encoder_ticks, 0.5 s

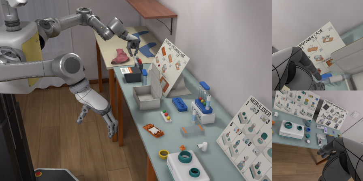R joints 64 111 -60 130 85 -65 58, 496 -479 384, -17 5 -98, 95 -26 -17, 104, tips 9 -10 133, 25 112 135, 6 113 135, -11 113 131. L joints 53 79 -55 130 47 -94 93, 590 394 301, -1 11 -99, -84 -54 -5, 1, tips 17 -38 134, 17 -61 135, 7 -48 68, -11 -46 60. Torso joints 793. Base. Camera 657 -1283 965, -3 88 -48, 100 3 0
2778,3311,1361,3529,3011,1304,2706,104,9,-10,133,25,112,135,6,113,135,-11,113,131,2653,2951,1420,3522,2580,974,3105,1,17,-38,134,17,-61,135,7,-48,68,-11,-46,60,793,0,0,2048

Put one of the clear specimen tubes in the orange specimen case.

2779,3312,1362,3529,3014,1303,2704,104,9,-10,133,25,112,135,7,113,135,-11,113,131,2615,2788,1380,3491,2446,992,3254,0,17,-57,127,20,-43,127,7,-48,68,-11,-46,60,792,0,0,2048
